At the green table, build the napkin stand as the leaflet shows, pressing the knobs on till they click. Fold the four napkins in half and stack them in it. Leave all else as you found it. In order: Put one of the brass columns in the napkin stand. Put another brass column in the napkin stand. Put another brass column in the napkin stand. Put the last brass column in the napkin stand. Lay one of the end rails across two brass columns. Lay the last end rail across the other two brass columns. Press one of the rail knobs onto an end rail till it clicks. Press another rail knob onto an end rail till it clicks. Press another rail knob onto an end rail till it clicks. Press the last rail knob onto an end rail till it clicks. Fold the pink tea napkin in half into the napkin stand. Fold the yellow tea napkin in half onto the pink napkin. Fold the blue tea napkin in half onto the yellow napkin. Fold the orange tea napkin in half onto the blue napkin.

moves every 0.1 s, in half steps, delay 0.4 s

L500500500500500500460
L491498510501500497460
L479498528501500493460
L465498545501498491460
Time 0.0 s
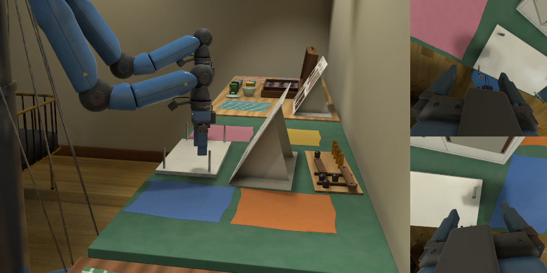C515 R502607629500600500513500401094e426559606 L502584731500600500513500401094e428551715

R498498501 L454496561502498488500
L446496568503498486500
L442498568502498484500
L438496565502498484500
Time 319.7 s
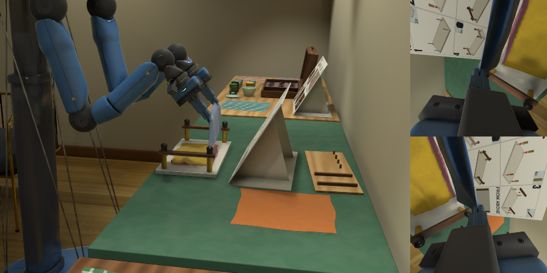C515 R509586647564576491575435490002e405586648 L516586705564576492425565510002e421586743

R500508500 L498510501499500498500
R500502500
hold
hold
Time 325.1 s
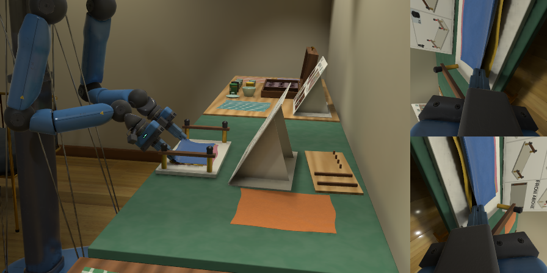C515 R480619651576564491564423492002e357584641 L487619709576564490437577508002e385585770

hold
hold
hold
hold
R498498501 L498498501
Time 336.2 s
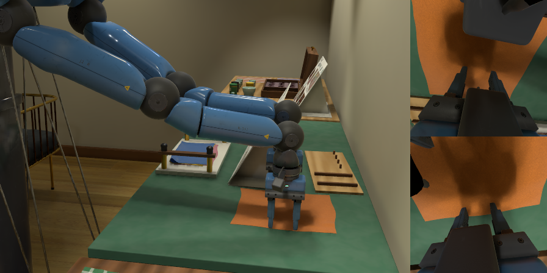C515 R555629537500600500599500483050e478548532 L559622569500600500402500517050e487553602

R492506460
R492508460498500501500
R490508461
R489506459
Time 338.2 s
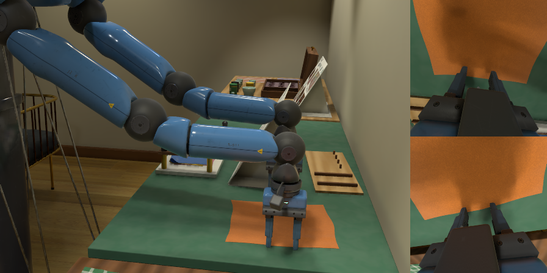C515 R550629511500600501598500482050e472557519 L559622570500600500401500517050e487553602

R501498513498494501500 L491510510500494500500
R499502513500494500500 L492514508500496500500
R498506512500492500500 L494514507500496500500
R500504506
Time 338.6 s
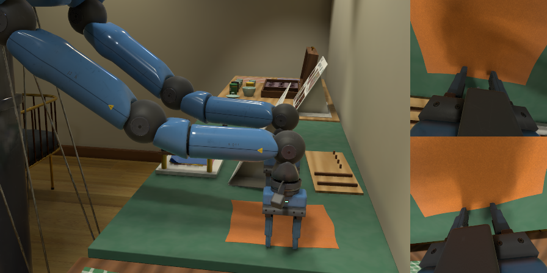C515 R550628512499600500599501487050e472557520 L557625572500600501401500512050e484557604

L498502501
hold
R498500501
hold
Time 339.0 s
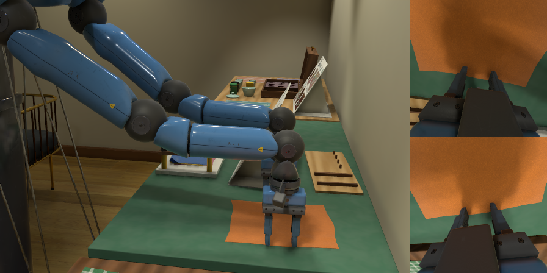C515 R550628514499600499600501491050e472557521 L556628573500600501400499509050e483559605

hold
hold
hold
hold
R500504500 L500502500
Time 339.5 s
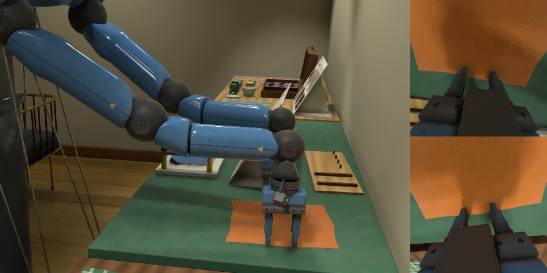C515 R550628514499600499600501491050e472557521 L555628573499600501400499509050e483559605

R500506500 L500504500
R498508501
L500502500
L502504499
hold
R498510501 L500504500
R498508501500500500491 L500504500500500500491
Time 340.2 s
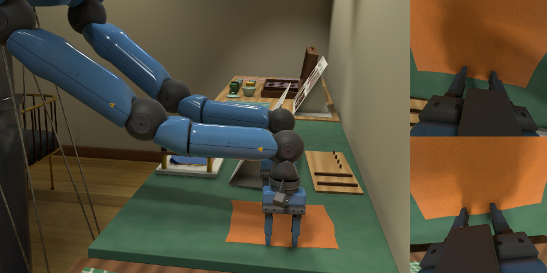C515 R550629514500600499600500491050e472557521 L555628573500600501400500509050e483559605

L500506500
hold
hold
R500510500501500502491 L500508500500500500491
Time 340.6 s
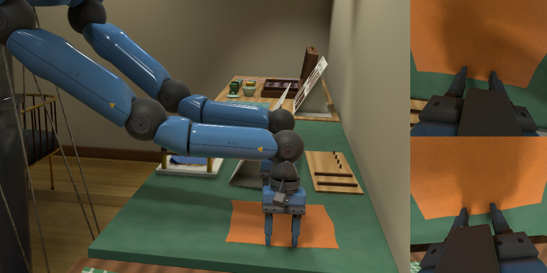C515 R550629514500600499600500491050e472558521 L555629573500600500400500509050e483559605

L500508500500500500491
R498508501500500500491
L503506501501500502491
R500510500499500503491
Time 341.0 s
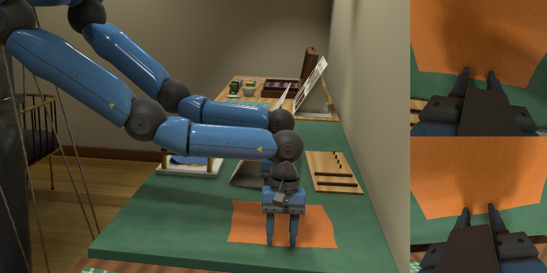C515 R550629515500600499600500491035e472557521 L555629573500600500400500509038e483559605

L500508500500500500491
R497510499500500500492
R497508499 L498508501500500500493
R497508499501500502496
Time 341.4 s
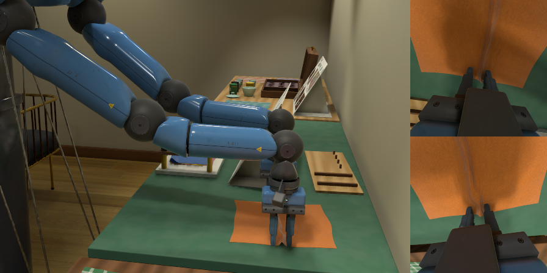C515 R550629515500600499600500491019e472557521 L555629573500600501400500509024e483559604

L500508500501500502496
R497510499499500503497
L503508501500500500497
hold
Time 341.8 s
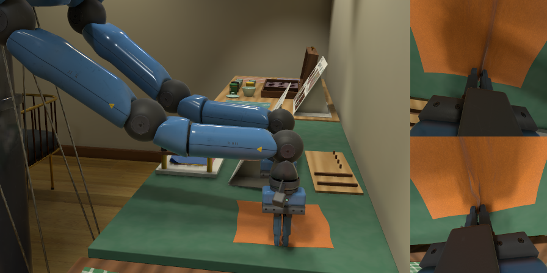C515 R550629515500600499600500491004e472557521 L555629573501600500400501509010e483560605

hold
hold
hold
L503506501
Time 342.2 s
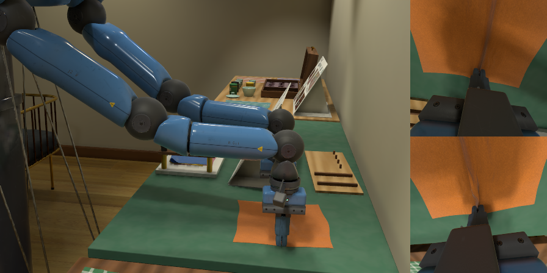C515 R550629515500600499600500491002e472557521 L555629573500600500400500509002e483559604

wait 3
R498498496500500500500 L501496497
R497484493502500499500 L502482495499498498500
R495466489501500497500 L500464489498498496500
R493450488500500494500 L495450487500500494500
R489440489501500491500 L491440489499502492500
R490436491500500489500 L490436491500500489500
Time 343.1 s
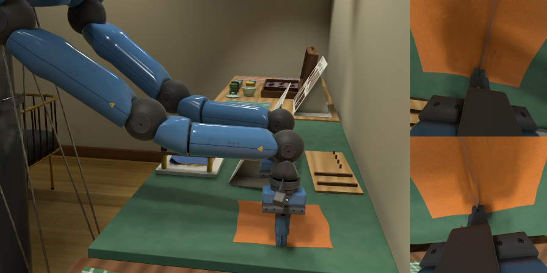C515 R550628514500600499600500491002e471559521 L555628573500600500400500509002e482560605

R489440494498500486500 L491438493498500486500
R488444497497502484500 L487446495497502484500
R484448498499502481500 L486448497499502481500
R482448499500500478500 L485448500500500478500
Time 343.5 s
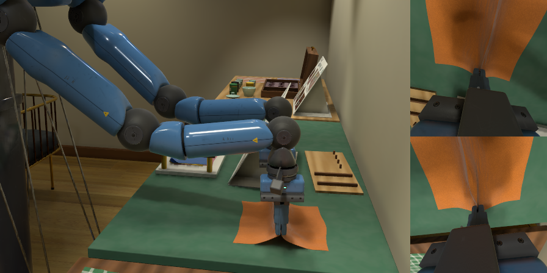C515 R549617512505600500599495491002e465565520 L554616570506600499401506509002e478565604

R478450500499500477500 L481450501500500478500
R477452503497500477500 L477452503498500479500
R474454506498502479500 L476454506498502479500
R472454510499502481500 L473454509498502479500
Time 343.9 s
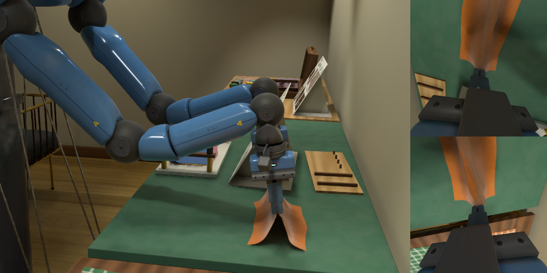C515 R546604511519598498598481491002e458573521 L552604569520598498402520509002e471571605

R469454513499502481500 L471456512499500481500
R468456516499502481500 L469456515499500481500
R466458517497500482500 L468458516499502481500
R464460517497500482500 L466460517499502481500
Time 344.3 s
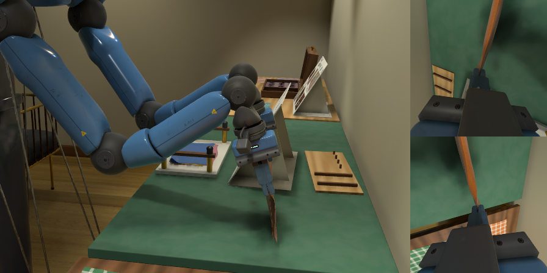C515 R540593512536593496593464490002e450579522 L547593570536593496407536510002e464578607

R463460520499502481500 L465460519499502481500
R461460521499502481500 L465460519499500481500
R461462521499500481500 L464462522499500481500
R462464523497500482500 L464464524499502481500
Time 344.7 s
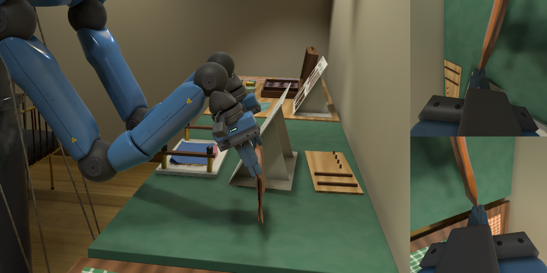C515 R533583515549587494587451491002e442584524 L539583574549587494414549510002e456583610

R464468524497502484500 L466468523497500484500
R470474521499500487500 L469474520499500487500
R478482514498500490500 L476482515501500491500
R484488509500500494500 L485488511500500494500
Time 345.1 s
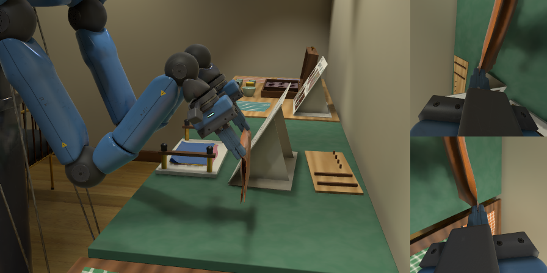C515 R524575520561579493578438491002e434588527 L531574578561579493422562509002e448587613

R492494506 L493494505
hold
hold
hold
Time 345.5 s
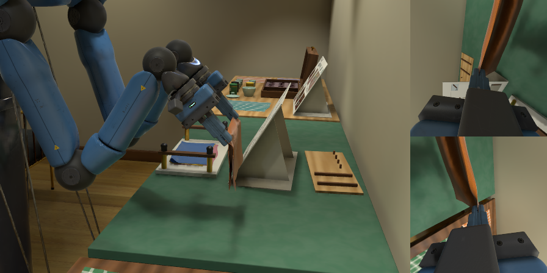C515 R518569524568573491572431491002e429590528 L525569582568573492428569509002e444589615

R500500500499500498500
hold
hold
hold
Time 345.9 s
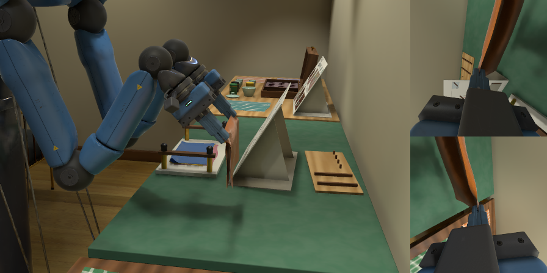C515 R517569525568573492572431491002e429590528 L525569583569572492428569509002e444589615

hold
hold
hold
hold
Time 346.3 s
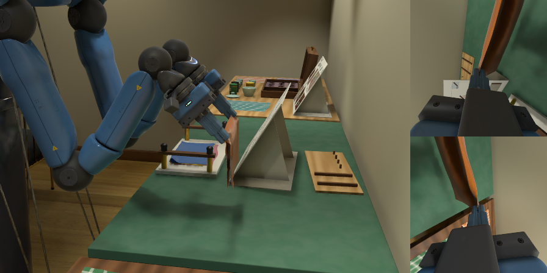C515 R517569525569572491572431491002e428590528 L525569583569572492428569509002e444589615

hold
hold
hold
hold
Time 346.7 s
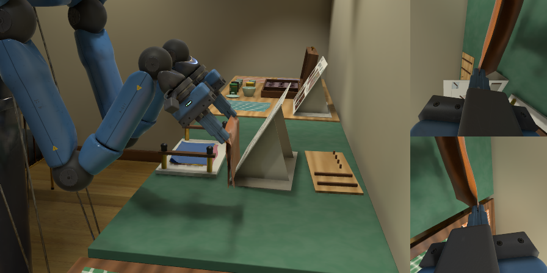C515 R517569525569572491572431491002e428590528 L525569583569572492428569509002e444589615

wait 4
B499503500
B497509500
B496515500
R498496505 L499498507 B494520500
B493525499
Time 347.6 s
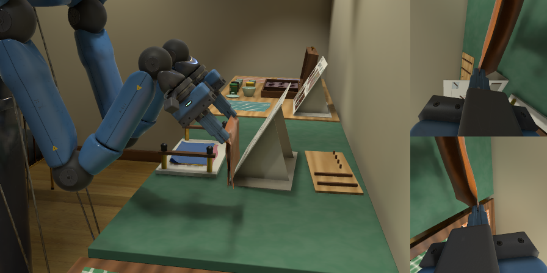C515 R517569525569572491572431491002e428590529 L525569583569572492428569509002e444589616

B491530499
B490535499
B489539500
B488542499
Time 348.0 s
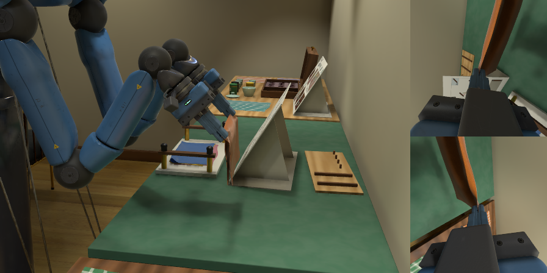C515 R516569532569572491572431491002e427590537 L524569590569572492428569509002e443589624

B486545499
B485549499
B485551499
B485552499
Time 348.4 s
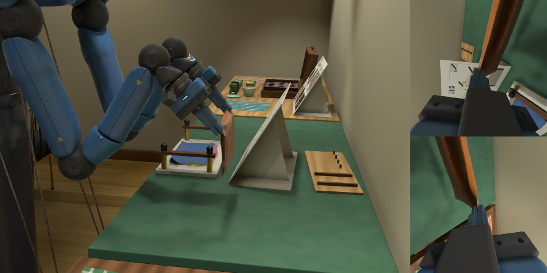C515 R514569548569572491572431491002e425590555 L522569606569572492428569509002e441589642

B484554500
B484555499
B484554499
B485554499
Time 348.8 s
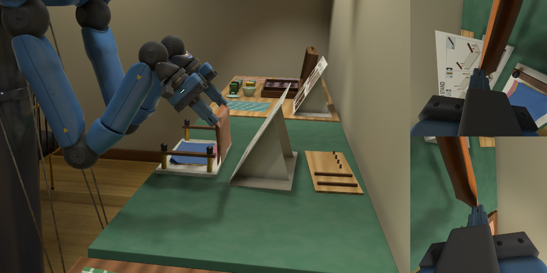C515 R511569571569572491571431491002e422590578 L519569629569572491428569509002e438589665

B485553499
B485551499
B485548499
B486546499
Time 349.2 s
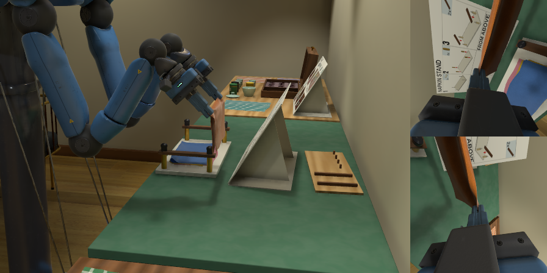C515 R508569596569572491571431491002e419590603 L517569654568572491428569509002e436589690

B488543499
B489539500
B490535500
B491530500
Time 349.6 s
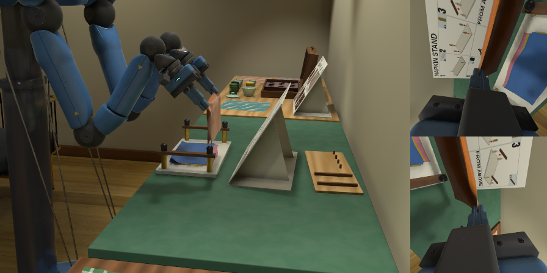C515 R506569619569572490571431491002e417590626 L514569677568572491428569510002e433589713

B492525499
B494520499
B496515500
B497510500
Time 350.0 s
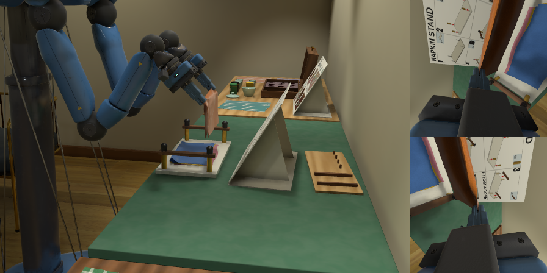C515 R504569636569572490571431491002e415590642 L513569695568572490428569510002e432589729

hold
hold
hold
hold
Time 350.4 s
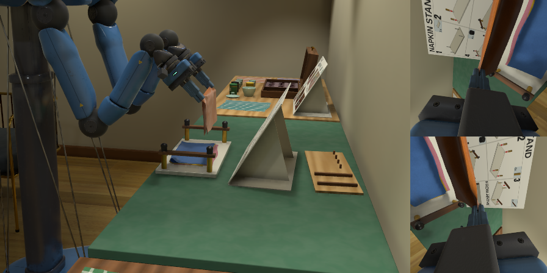C515 R503569645569572490571431491002e414590650 L511569703568572490428569510002e431589737

hold
hold
hold
hold
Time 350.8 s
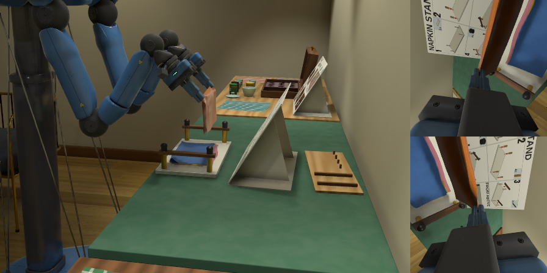C515 R503569645569572490571431490002e414590650 L511569703568572491428569510002e431589737

hold
hold
hold
hold
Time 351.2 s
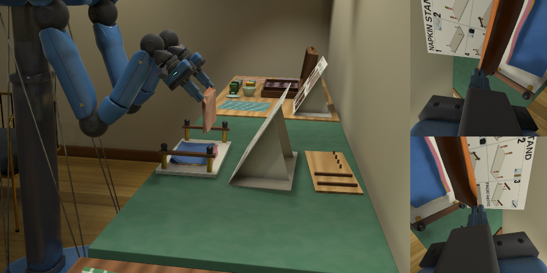C515 R503569645569572490571431490002e414590650 L511569703568572490428569510002e431589737

hold
hold
hold
hold
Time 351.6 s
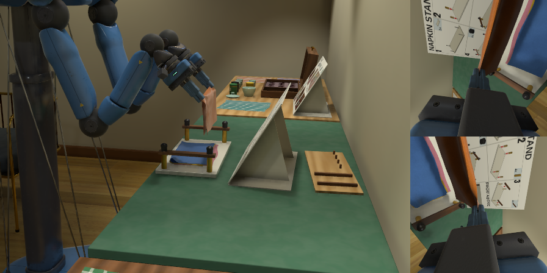C515 R503569645569572490571431490002e414590650 L511569703568572491428569510002e431589737

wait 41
R504506500 L503508501
R510514502500502500500 L507516501
R512524503501500502500 L512524503
R517532504 L515532505501500502500
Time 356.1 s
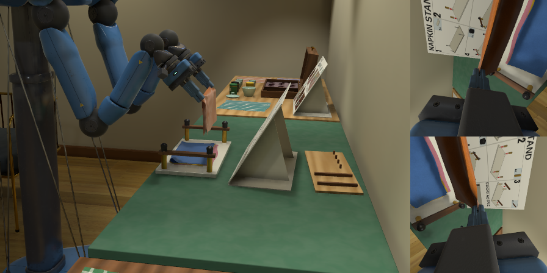C515 R503569645569572490571431490002e414590650 L511569703568572491428569510002e431589737

R519538505 L515540505
R518544506 L514544503
R513546505500498500500 L510546504500498500500
R510544504 L509544505
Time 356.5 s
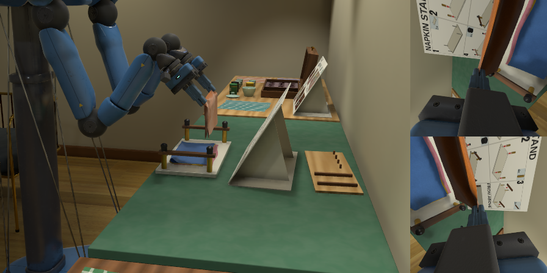C515 R506574645568573491572431490002e413591650 L514574704568573491428569510002e429590739

R508542503 L506542504
R506536504 L503536503
R503526503 L501528502
R503518501 L501518502
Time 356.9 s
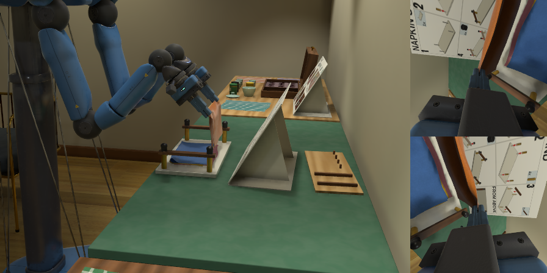C515 R509584646568573491572432491002e408592650 L517584705568573492427568509002e425592742

R500510500500498500500
L500502500500498500500
hold
hold
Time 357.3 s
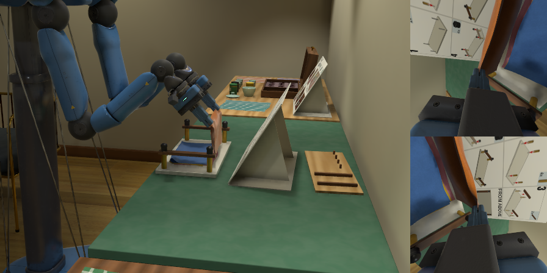C515 R510591647568573491572432491002e405593650 L517591705568573491428568510002e421593744

hold
hold
R500498500
hold
